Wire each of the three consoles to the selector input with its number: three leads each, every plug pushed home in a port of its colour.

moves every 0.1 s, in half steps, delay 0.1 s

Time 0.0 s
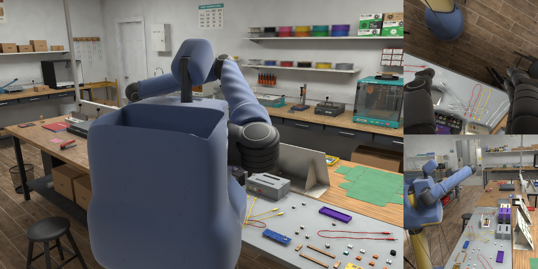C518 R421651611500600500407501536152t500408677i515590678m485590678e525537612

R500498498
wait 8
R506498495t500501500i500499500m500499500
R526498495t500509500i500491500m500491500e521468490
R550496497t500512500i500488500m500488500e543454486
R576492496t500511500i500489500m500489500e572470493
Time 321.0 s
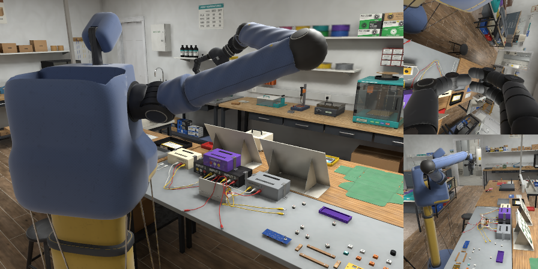C518 R494549628425561525442421522000t500490657i515504659m485508659e573510487

Re472460483
Re472462485
R500498500e473462489
R517504508t500498500i500503500m500502501e484472498
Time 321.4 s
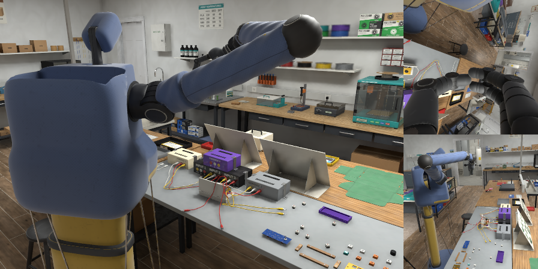C518 R494549628425561525443421521000t500490657i515504659m485508659e567501485

R534514515500496498500t500494501i500509501m500507501e497484512
R544532514500484496500t500492501i500512501m500509501e516496537
R545548510499474494500t500493501i500511501m500508501e526498558
R541552510497470492500e527488570
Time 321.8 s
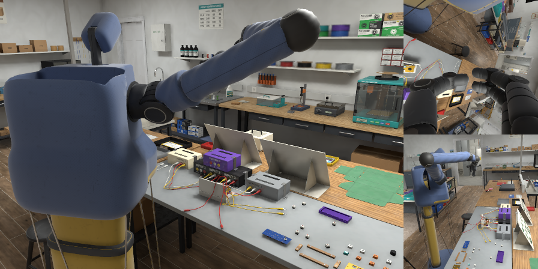C518 R503556630424563517439422515010t500482658i515515660m485516660e570499493

R531548505497470490500i500503500e517476571
R522544500499470490500e505464570
R518542496501470490500e495450571
R518542494501470490500e488442576
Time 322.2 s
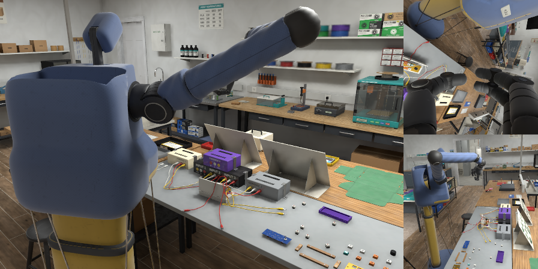C518 R510567631426567500433426501014t500481659i515518660m485518660e573494509

R518542494499470490500e482436582
R520544496501468490500e467418588
R520546496501466490500e449402594
R516544494501468488500e444408598
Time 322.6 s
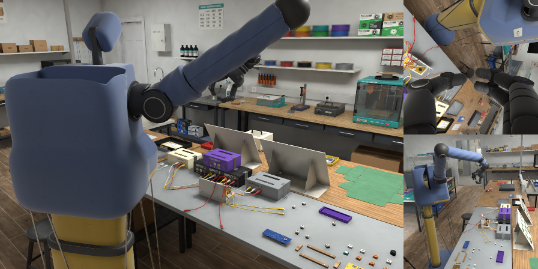C518 R516577629432571483430430483014t500481659i515518660m485518660e567478527

R517548492503464488500e452426601
R521556488505458487500e453438613
R523564488505454487500e461456616
R523574486509446487500e477482615
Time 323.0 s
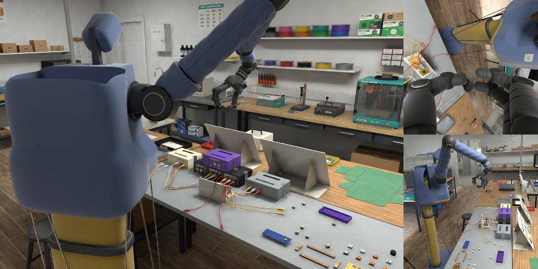C518 R521590627446577466434436460014t500481659i515518660m485518660e558465550

R526590481513436485500e501512608
R528598477515430484500e525542592
R527600473515426486500e543566570
R527600471517424488500e530552557
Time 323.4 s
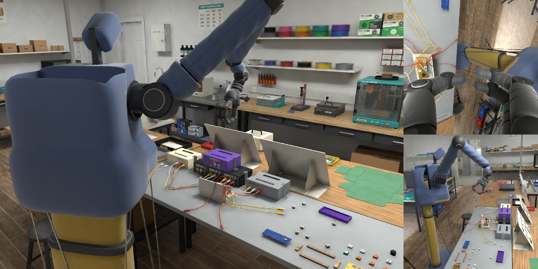C518 R529612623474585454459447426014t500481659i515518660m485518660e563473569

R523600468519426490500
R517600468521426494500
R517600466522426496500
R518602464522426500500
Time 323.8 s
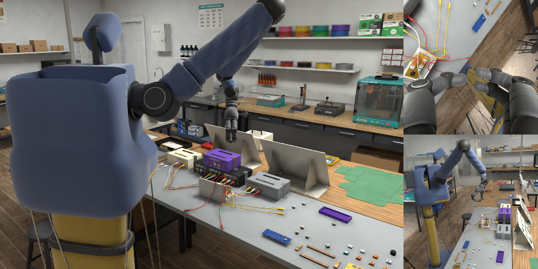C518 R535635616502591459505459409014t500481659i515518660m485518660e565479578

R516602462522426504500
R516602460521428506500
R514602458521428508500
R508600457519430510500
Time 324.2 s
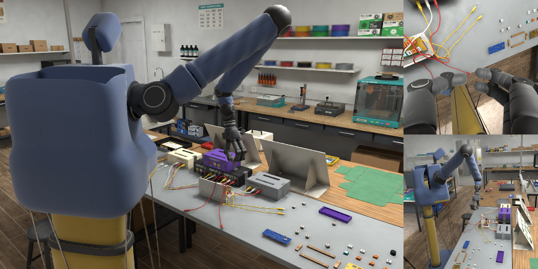C518 R540658608515596477556473422014t500481659i515518660m485518660e575493575

R503598453517432510500
R499594454513436511500
R495590454511440513500
R491588455509442513500e545600389
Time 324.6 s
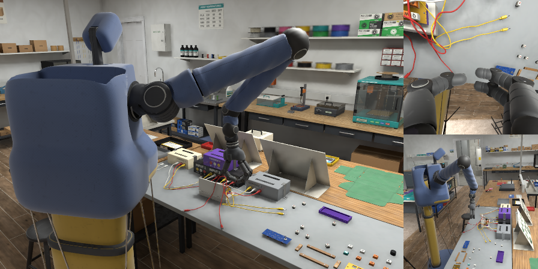C518 R541680599512599493589486457014t500481659i515518660m485518660e588516557

R485590449507444513500e531590408
R476590442505446514500e522578421
R466584437503452512500e516570440
R455576434503460510500e512564457
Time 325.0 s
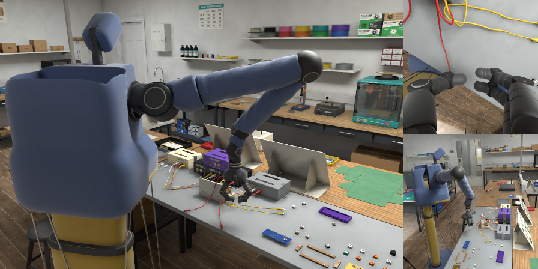C518 R536700587503600499600497496014t500481659i515518660m485518660e594534541

R441560434503474506500e509564469
R433544434500486504500
R438524446
R452510463
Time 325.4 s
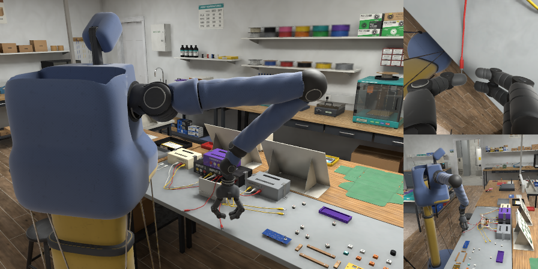C518 R524710573500600500600500509014t500481659i515518660m485518660e596549534

R472502483
hold
hold
hold
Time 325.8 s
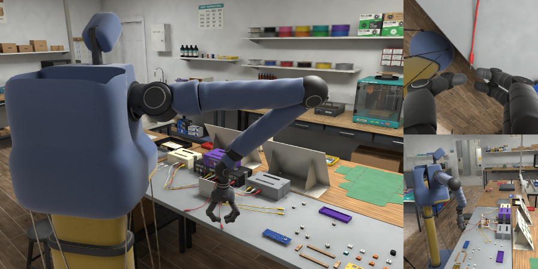C518 R521711571500600500600500509014t500481659i515518660m485518660e596551533

hold
hold
R498498496
R499500494
hold
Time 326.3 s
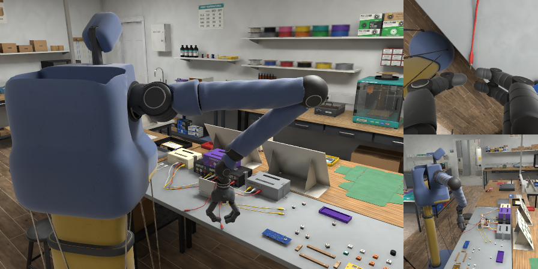C518 R521711570500600500600500509014t500481659i515518660m485518660e596551533

hold
R495510515
R495522529
R494532537
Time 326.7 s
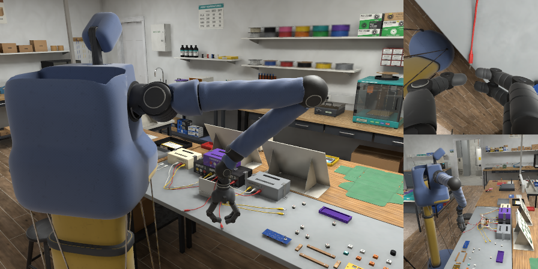C518 R521713572499600500600501509014t500481659i515518660m485518660e596558530

R492536543500498498500
R491538535
R492536523
R495530513
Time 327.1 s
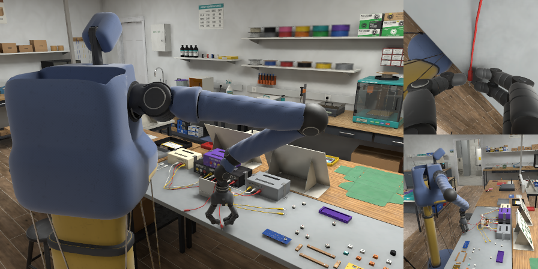C518 R520721580499600500599501510014t500481659i515518660m485518660e593582519

R496522504
R496510500
hold
hold
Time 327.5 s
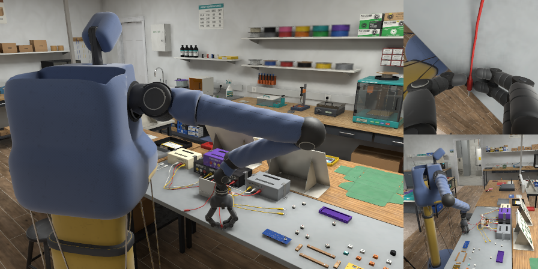C518 R520725582500600500599500510014t500481658i515518659m485518660e592586517

Ri500500501
R496502500t500504501i500497501m500497501
Rt500505501i500496501m500496501
Ri500496501m500495501
Rt500503500i500495500m500495500
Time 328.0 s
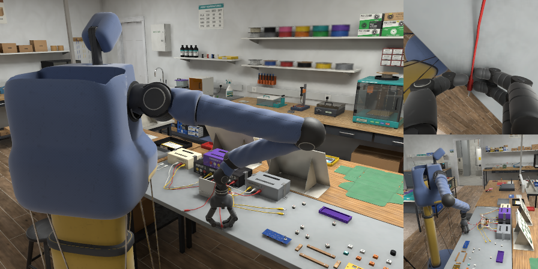C518 R520724582500600500599500510007t500485658i515515660m485515660e592586517

Rt500498500i500495500m500501500
Ri500495500m500501500
Ri500495500
hold
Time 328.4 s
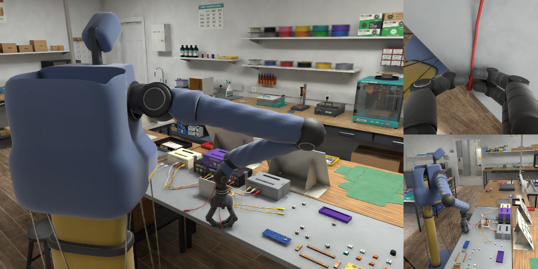C518 R520725582500600500599500510006t500484658i515510659m485514659e592587517

Ri500496501
Ri500496501
Ri500496501
R496502496i500495501
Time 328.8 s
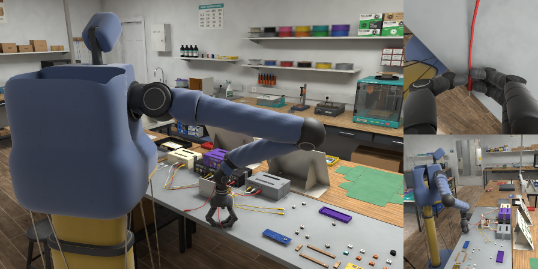C518 R520725582500600500599500510005t500483658i515507660m485514660e592586517

Rt500501500i500500501
Rt500503499i500499499m500498499
Rt500504499
R496496498m500497499
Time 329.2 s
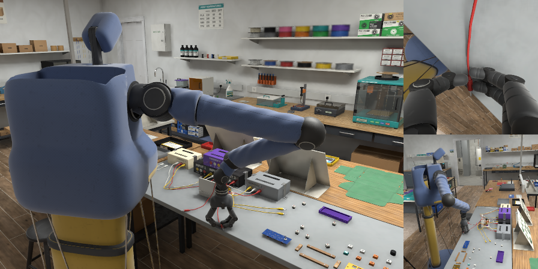C518 R520725582500600500599500510003t500484658i515506659m485514659e592586517

R496490498
R496484498
R496478498t500501500i500499500m500498500
R496478500
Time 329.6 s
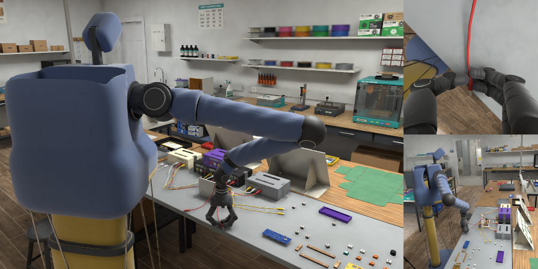C518 R520722582500600500599500510003t500485658i515506660m485514660e593583519

R498480500
R496486498t500502499
Ri500498499
hold
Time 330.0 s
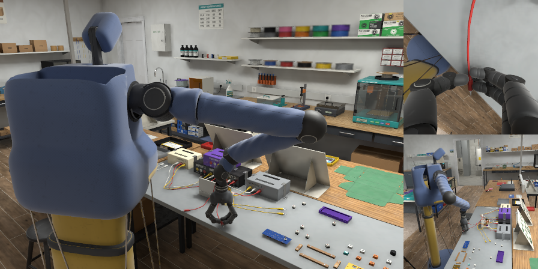C518 R520719581500600500599500510003t500485658i515507660m485514661e593581520

R498498500
hold
hold
R498488504496500502500
R499476510491500507500
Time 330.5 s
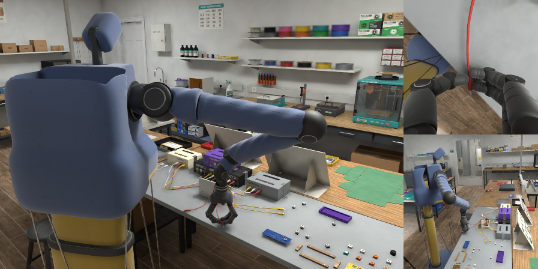C518 R520719582500600499599500510003t500485658i515506660m485514661e593581520

R502464518489500507500
R502454522490502505500
R505442526490504503500m500497499
R505434530488508503500t500503499
